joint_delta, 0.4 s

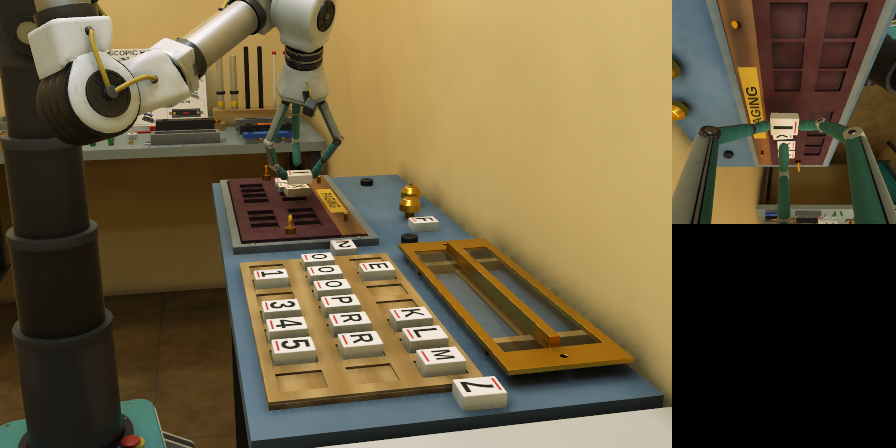R joints 2 16 -26 121 34 -98 -102, 412 -53 78, 7 39 -92, -77 60 20, 39, tips 0 -28 199, 25 15 200, -17 10 197. Torso joints 525. Base. Camera 26 -1263 360, 34 90 -29, 94 -35 0

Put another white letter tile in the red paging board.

R495477470447470554490485t500506499i494492498m500500500 B500500500
